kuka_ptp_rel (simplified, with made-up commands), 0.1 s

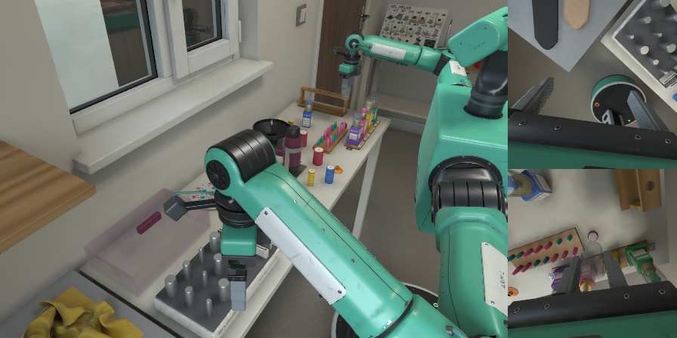R joints 96 92 -86 100 -89 99 -154, 442 -623 173, 1 0 -100, -32 -95 0, 34. L joints 165 85 -136 105 -78 115 -140, 420 554 315, 1 2 -100, 35 -94 -1, 110. Torso joints 536. Base. Camera 253 912 783, 31 -77 -56, -93 -37 0

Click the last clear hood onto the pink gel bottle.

R: PTP_REL {A1 0.05, A2 1.92, A3 0.74, A4 3.64, A5 0.76, A6 0.62, A7 1.80}
R: GRIP(0.8)
